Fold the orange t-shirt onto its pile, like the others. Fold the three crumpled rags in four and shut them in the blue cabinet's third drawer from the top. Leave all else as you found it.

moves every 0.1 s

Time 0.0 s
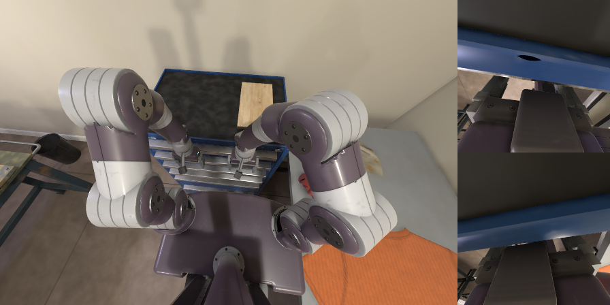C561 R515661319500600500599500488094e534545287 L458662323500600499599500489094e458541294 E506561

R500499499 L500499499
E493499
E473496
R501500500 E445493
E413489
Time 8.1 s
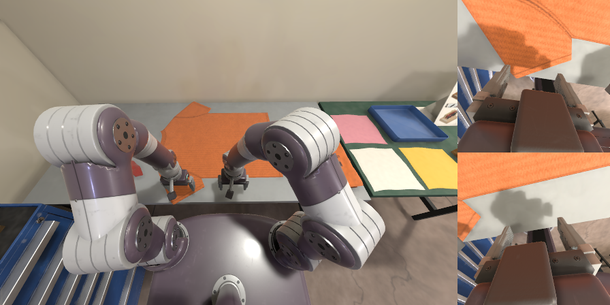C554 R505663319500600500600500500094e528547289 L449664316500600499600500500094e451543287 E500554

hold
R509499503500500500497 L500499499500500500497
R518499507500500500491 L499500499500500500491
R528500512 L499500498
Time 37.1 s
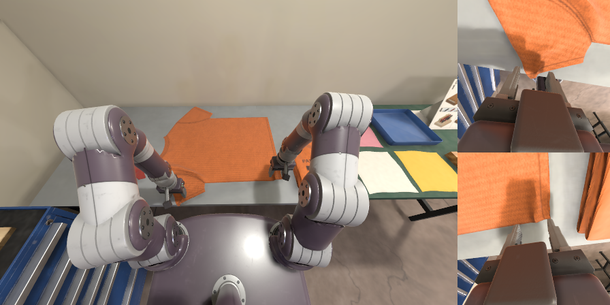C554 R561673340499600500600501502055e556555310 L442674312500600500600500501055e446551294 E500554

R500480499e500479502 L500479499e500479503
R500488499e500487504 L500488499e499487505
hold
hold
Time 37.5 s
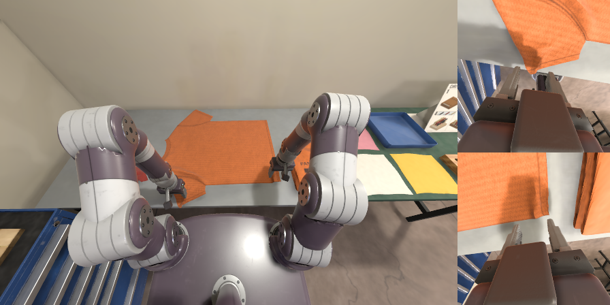C554 R561674340500600500600501502055e556554311 L442676312500600500600500501055e446550295 E500554

hold
hold
L500499499
R501499500500499500500 L500499500500501500500
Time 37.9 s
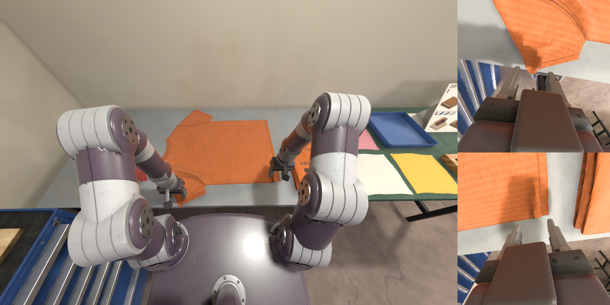C554 R561674340499600500600501502055e556554311 L442676312500600500600500501055e446550295 E500554

R501499500500496500500 L500499500500504500500
R502499500500491500497 L499499500501508501497
R503500500501488500500 L499500501501512501500
R503500500501486500500 L499500501500515500500
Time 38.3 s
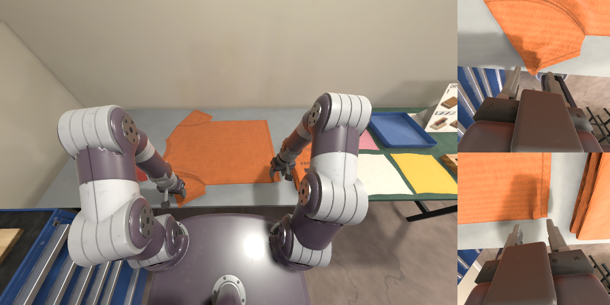C554 R562674341499600500599501516052e557554311 L442676313499600500599501487052e446550296 E500554

R503500500500484500500 L499499502500516500500
R503499500500483500497 L499500502500516500500
R503500501500484500500 L499500501500516500500
R503500501500484499500 L499500501500516500496
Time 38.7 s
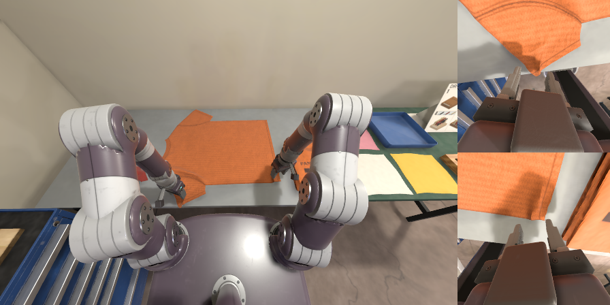C554 R563675341499600500592501539049e557555312 L441676314500600500593500464052e445550297 E500554

R503500500500484499500 L499500501500516500500
R502500500500484500496 L499501501500517501500
R502501500500484500500 L499501501500517501500
R502501500500483500500 L500501501500516500497
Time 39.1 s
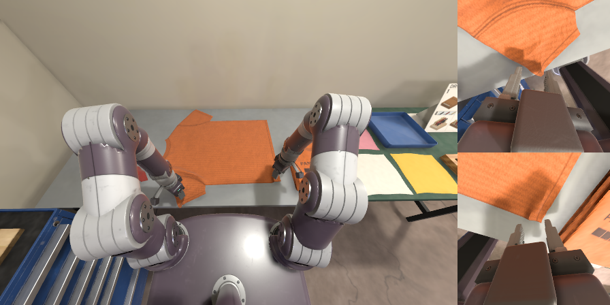C554 R564675342500600500580500560045e558555312 L441677315499600500582500442045e445551298 E500554

R502501500500483500500 L500501501500516500500
R502502500501484500496 L499502501500516500500
R502502500501484500500 L499502501501516500500
R502502500500484500500 L499502500501516500497
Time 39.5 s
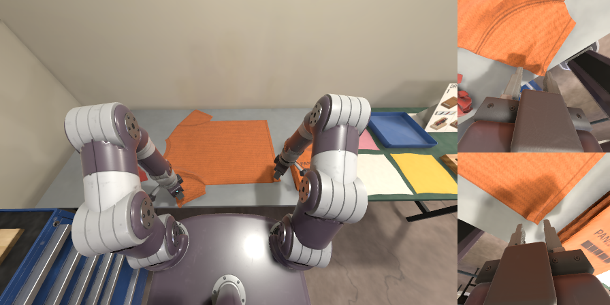C554 R565676342500600500563500578041e558556313 L441678315500600501566501425042e444552299 E500554

R502502500500484500500 L500503500500516500500
R501503500500484500496 L500503500500516500500
R501504500500484500500 L500503500500516501500
R501504499500484500500 L499504500500516501497
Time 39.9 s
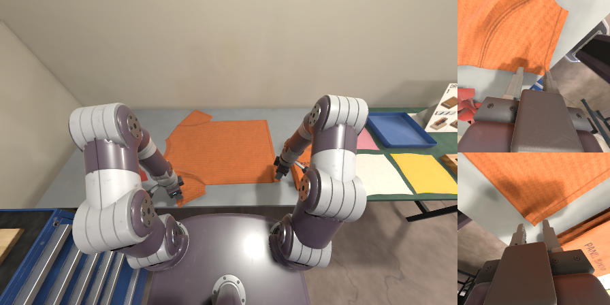C554 R565678343500600500545500589037e559558314 L441679316500600500548500412042e444553301 E500554

R501504499500484500500 L499504500500516500500
R501504499500484500496 L499505500500516500500
R501505500501484500500 L500505500500516500500
R501506499501484500500 L500505500500516500497
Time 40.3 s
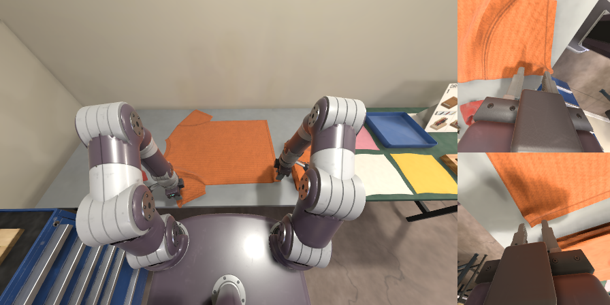C554 R566680343500600500520500598033e560559315 L441682316500600500523500403036e443555304 E500554

R500506499500484500500 L500506500500517500500
R500508499500485500497 L500508499501515500500
R500512500500488500500 L500512499501512500500
R500517499500493500500 L499517499500507500500
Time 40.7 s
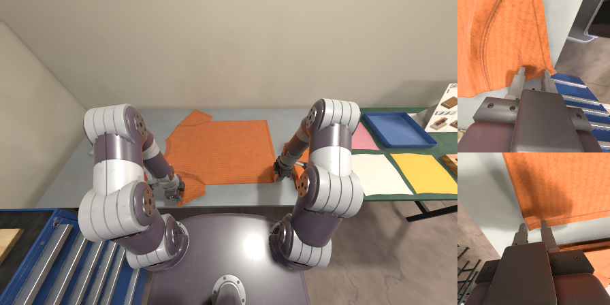C554 R566685343500600500500500600030e560562318 L441686316500600500503500400036e443558307 E500554

R500521499500497500500 L499521499500503500500
R500518499 L500518500
R500509499 L500509500500500501497
L500501499
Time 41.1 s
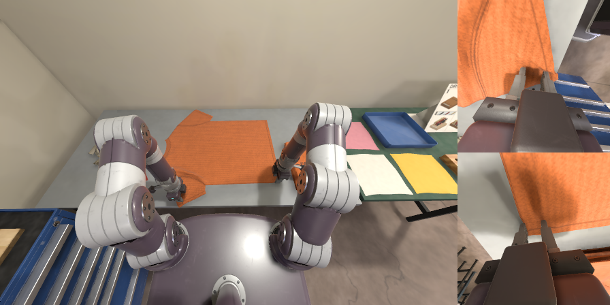C554 R566691343500600500499500600030e561568322 L440692316500600500502500400033e443565307 E500554

hold
R499502499500500500500
hold
hold
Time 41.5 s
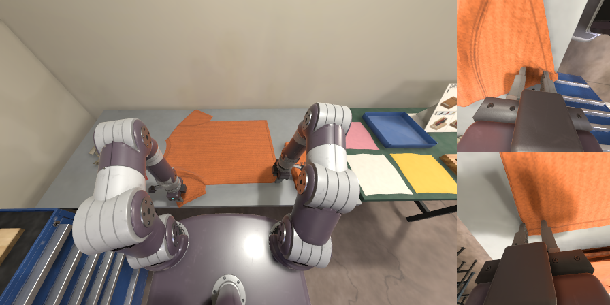C554 R566691343500600501498499600030e561568322 L440692316499600500502500400033e443565305 E500554

L500502500501500500503
R500501499499500500493 L500502500501500500494
R500501500 L500502500500500500490
R499502501499500500492 L500502501500500500490
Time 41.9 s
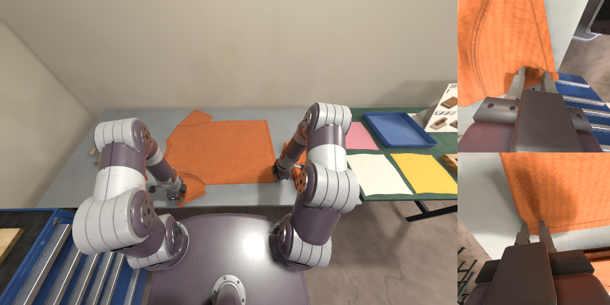C554 R566691344500600501498499600017e561568322 L440692316499600500502500400036e443565305 E500554

R499502501 L500502503500500500490
R500502501500500500497 L500502504
R500502502 L500502504501499500490
R500502502500500500494e500502500 L500501503501499500490e497500510
